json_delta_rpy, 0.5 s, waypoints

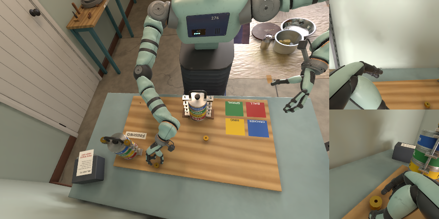R 733 -189 34, 56 14 -82, 25 -97 0, 24, tips 13 14 105, 13 64 105, 5 37 62. L 481 266 245, 20 -74 -64, -97 -22 -4, 81, tips 13 16 100, 17 -94 102, 3 -95 102. Base. Camera 835 16 775, -44 -25 -86, -17 97 -19

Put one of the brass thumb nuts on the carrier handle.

{"right": {"position": {"x": 7.0, "y": 2.0, "z": -10.1}, "rotation": {"roll": -0.1, "pitch": 0.1, "yaw": 0.3}, "thumb": {"thumb_x": 0.0, "thumb_y": 0.0, "thumb_z": -1.0}, "index": {"index_x": 0.0, "index_y": 1.0, "index_z": 0.0}, "middle": {"middle_x": -0.4, "middle_y": 0.0, "middle_z": 0.3}}, "left": {"position": {"x": 0.1, "y": 0.0, "z": 0.0}, "rotation": {"roll": 0.0, "pitch": -0.1, "yaw": 0.0}, "thumb": {"thumb_x": -0.4, "thumb_y": 0.9, "thumb_z": -0.2}, "index": {"index_x": 0.2, "index_y": -1.3, "index_z": -0.9}, "middle": {"middle_x": 0.0, "middle_y": 0.0, "middle_z": -0.1}}, "base": {"forward": -0.1, "left": 0.1, "turn_left": 0.0}}
